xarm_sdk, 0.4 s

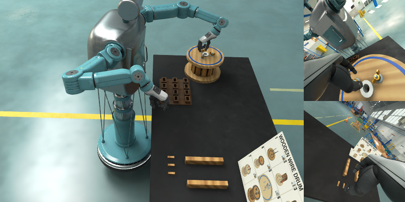R 364 -417 1163, 0 1 -100, 100 -1 0, 26, tips 15 18 124, 15 75 125, 6 43 74. L 480 322 1048, 0 1 -100, 79 61 1, 15, tips 15 -26 124, 15 -68 125, 6 -44 74. Base. Camera 582 -1382 2157, -18 70 -69, 96 28 2
right.set_servo_cartesian([364.4, -417.3, 1162.8, 179.9, -0.4, 89.6])
right.set_gripper_position(228)
right.move_thumb(15.5, 18.4, 124.2)
right.move_index(15.5, 75.0, 125.3)
right.move_middle(5.9, 43.4, 74.3)
left.set_servo_cartesian([480.1, 321.9, 1048.4, 179.6, -0.3, 127.9])
left.set_gripper_position(134)
left.move_thumb(14.9, -25.8, 124.3)
left.move_index(15.5, -68.0, 125.1)
left.move_middle(6.1, -43.7, 74.1)
base.move(0.0, 0.0, 0.0)

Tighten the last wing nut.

right.set_servo_cartesian([363.7, -416.1, 1163.8, 179.8, -0.3, 89.6])
right.set_gripper_position(224)
right.move_thumb(15.3, 18.5, 124.2)
right.move_index(15.4, 75.1, 125.3)
right.move_middle(5.7, 43.5, 74.2)
left.set_servo_cartesian([479.7, 321.9, 1048.4, 180.0, 0.1, 176.9])
left.move_thumb(14.8, -25.7, 124.3)
left.move_index(15.3, -67.6, 125.1)
left.move_middle(5.8, -43.7, 73.4)
